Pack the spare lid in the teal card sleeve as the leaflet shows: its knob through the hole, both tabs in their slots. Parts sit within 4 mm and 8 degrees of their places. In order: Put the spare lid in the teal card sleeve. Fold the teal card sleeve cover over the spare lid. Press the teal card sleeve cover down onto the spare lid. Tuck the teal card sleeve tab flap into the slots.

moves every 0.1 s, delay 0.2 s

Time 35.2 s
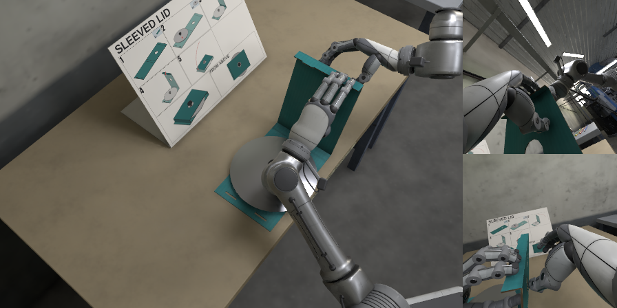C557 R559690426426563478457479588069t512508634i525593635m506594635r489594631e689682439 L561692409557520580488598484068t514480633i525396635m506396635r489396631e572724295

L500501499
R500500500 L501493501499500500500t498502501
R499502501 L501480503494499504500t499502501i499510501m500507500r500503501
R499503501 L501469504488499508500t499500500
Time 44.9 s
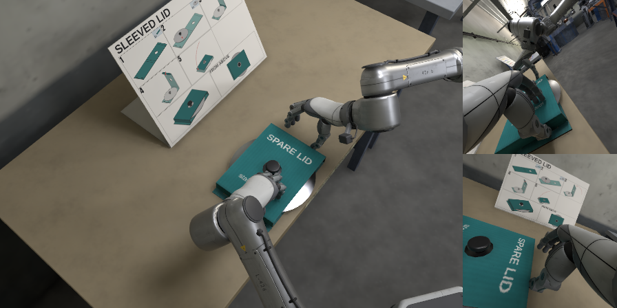C557 R544727409471596497437484576069t512508634i525593635m506594635r489594631e654685429 L521728362521594528442535427054t511496634i525426635m506423634r489427631e546704264

L506505506502501499500t503475499
Lt503474499
Lt503474499
R500500499500500500500 L500500499500500500500
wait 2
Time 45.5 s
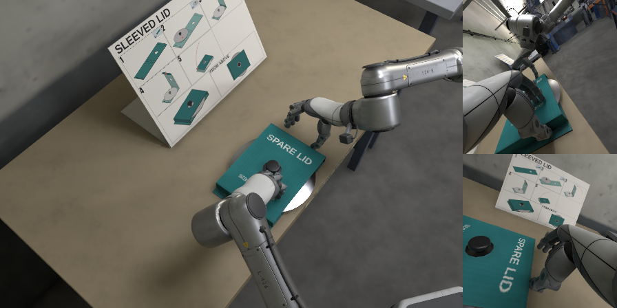C557 R544727409471596497437484576068t512509634i525593635m506594635r489594631e654685429 L521728362520594527442534426055t511496634i525427634m506423634r489427631e546703264

Lt502479498i499504499
hold
R498499495499502501500 L505501503
R496499491498503502500 L508503506501501499500
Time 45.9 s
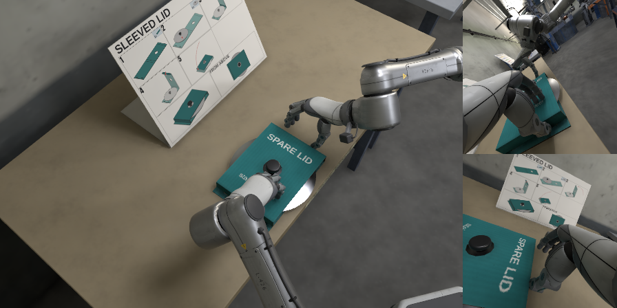C557 R544727409472596497436484575069t512508634i525593635m506594635r489594631e655685430 L520728361520594526442533425051t512490634i525423635m506423634r489427631e546703264

R494498489498504502500 L509505508
hold
hold
L507506505502502499500
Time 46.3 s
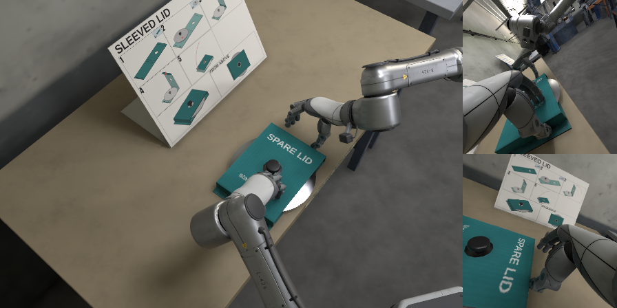C557 R544727409471596497438484576069t512509634i525593635m506594635r489594631e654685430 L521728362521594527442534426053t511495634i524428634m506423634r489427631e546704264

Lt503472499i500500501
Lt504471498m500501500
Rt500498500 L505506504t504470498
R496498492 L503506501t504470498
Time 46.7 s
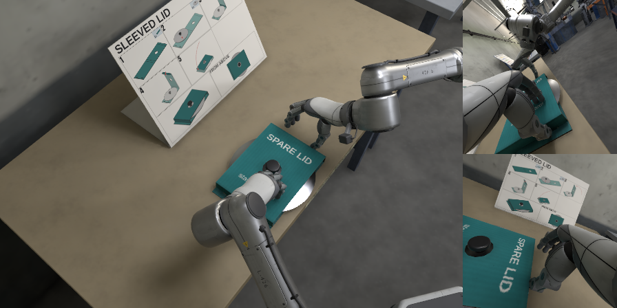C557 R544727409471596497437483576068t512509634i525593635m506594635r489594631e654685429 L521728362520594526442533426054t511496634i524428634m506423634r489427631e546703265

R498498494 L501506498t504470498
R499499496 L499505495t503471498
R500499497 L497503493t503474498
R501499499 L495499490t503477498
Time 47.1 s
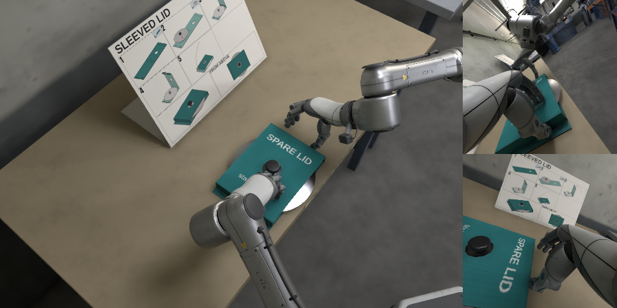C557 R544727409471596497437484576068t512509634i525593635m506594635r489594631e654685430 L520728361521594527442534426052t511493634i524425635m506424634r489427631e546703264

R505495502 L495493488500500500500t502480498
R512488506 L498485487t501485498
R518477509 L501474486t500502501i501495501m500498501r500494500
R522465509t500500501 L502465483
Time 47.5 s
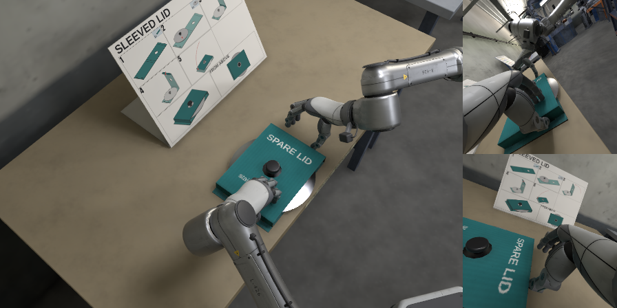C557 R544727410470595496438484577069t512508634i525593635m506594635r489594631e655685430 L518728358522594528442535427034t514475634i524426635m506424634r489427631e545703262

R520464506t500501500 L502467484t499507501i500495500
R511478502 L501481490
hold
hold
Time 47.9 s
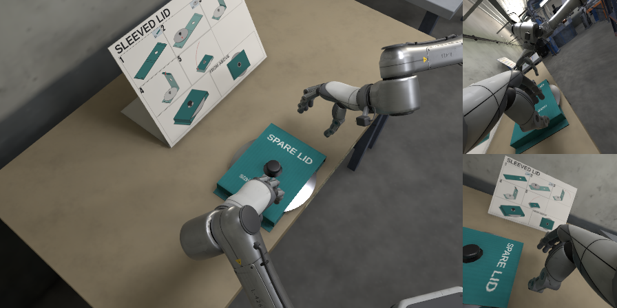C557 R552715413469595496439484578070t511507634i525593635m506594635r489594631e662678434 L518716352521594528442535427038t514476634i525422636m506422635r489421631e543700257

R508484503500499500500 L499486492
R516469505500498500500 L499473484
R517467505 L500471483
R512478503500500499500 L501481489499500500500
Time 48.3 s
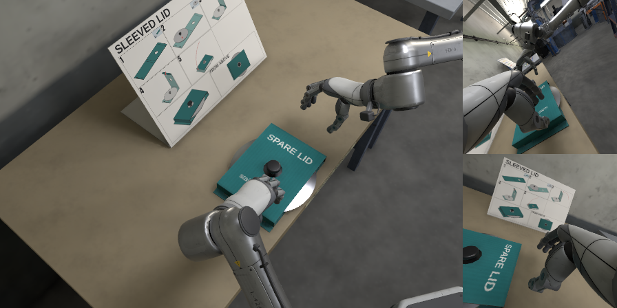C557 R553712414470595496439484578069t512508634i525593635m506594635r489594631e663676434 L517714350522594527442535427039t514477634i525421635m506422635r489421631e543699256

R505489502 L500491495
hold
hold
hold
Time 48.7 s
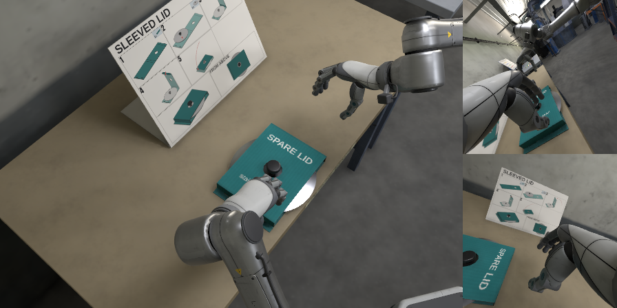C557 R558702415470595496438484577069t512508634i525593635m506594635r489594631e667671436 L517705345522594527442534426040t514477634i525421635m506422635r489421631e541695253

hold
R501499499
L501499500
R502499499
L501499500
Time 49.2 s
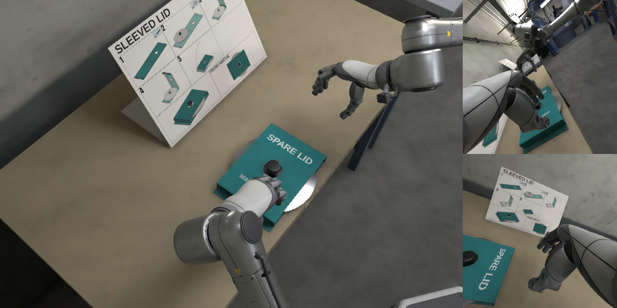C557 R558702415471596496438485577069t512508634i525593635m506594635r489594631e667670436 L517705345522594527442534426040t514477634i525421635m506422635r489421631e541695253

hold
hold
hold
hold
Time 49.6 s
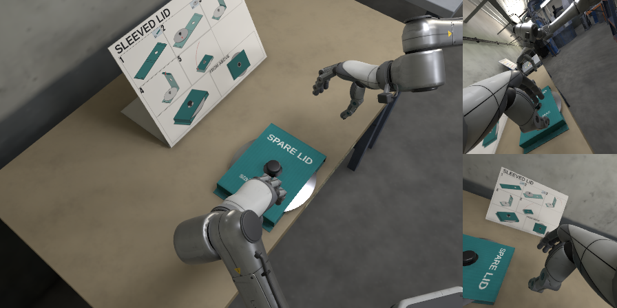C557 R559702415471596496438485577069t512508634i525593635m506594635r489594631e668670436 L517705346522594527442534426040t514477634i525421635m506422635r489421631e541695253

hold
hold
hold
hold
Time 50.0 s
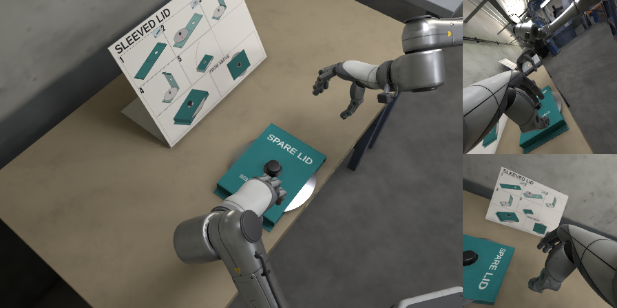C557 R559702415471596496438485577069t512508634i525593635m506594635r489594631e668670436 L517705346522594527442534426040t514477634i525421635m506422635r489421631e541695253

hold
hold
hold
hold
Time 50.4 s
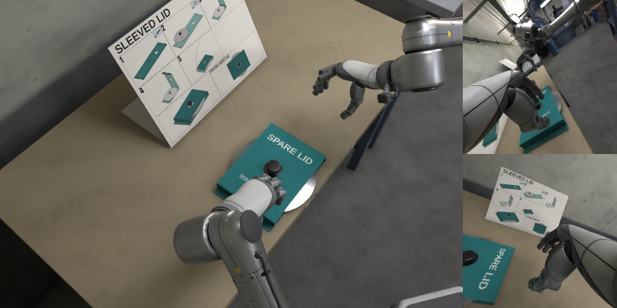C557 R559702415471596496438485577069t512508634i525593635m506594635r489594631e668670436 L517705346522594527442534426040t514477634i525421635m506422635r489421631e541695253

done
